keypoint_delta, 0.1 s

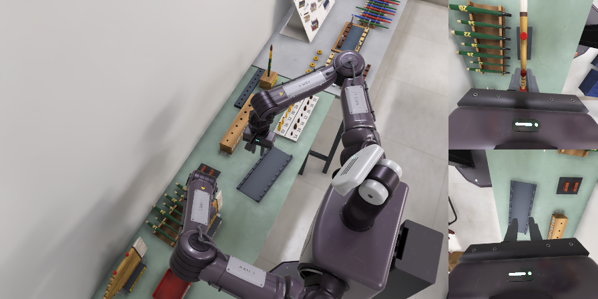R 99 1183 762, 0 100 0, -92 0 39, 22. L -114 1257 521, 0 100 0, 84 0 -55, 12. Base. Camera 2220, -2 84 55, 100 3 0

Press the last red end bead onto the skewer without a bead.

R500500500 L501504500489500507508499495 B500500500
